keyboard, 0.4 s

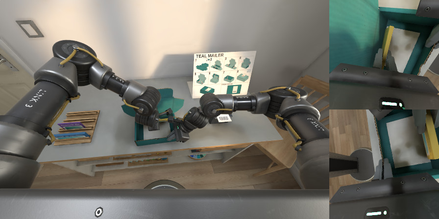R 25 604 270, -54 84 -7, -14 -1 99, 3. L -44 569 358, 11 88 46, 12 45 -88, 11. Base. Head 0 53. Camera 663, 0 79 61, 100 0 0

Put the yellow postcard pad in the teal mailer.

R> x3 L> d3 f40 s23 k13 l2 z51
